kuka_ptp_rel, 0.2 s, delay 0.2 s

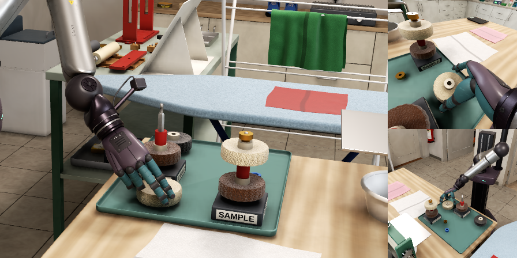R joints -45 55 -57 131 -16 -24 118, 496 -100 48, 50 16 -85, 30 -95 0, 96, tips 15 -13 123, 24 104 125, 6 107 126, -10 41 66, -21 39 60. Torso joints 653. Camera 435 -1295 587, 10 94 -33, 99 -9 5

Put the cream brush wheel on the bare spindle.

SET_thumb({thumb_x -0.7, thumb_y 1.7, thumb_z 0.3})
SET_index({index_x -0.2, index_y -3.3, index_z 0.6})
SET_middle({middle_x 0.0, middle_y -2.6, middle_z 0.0})
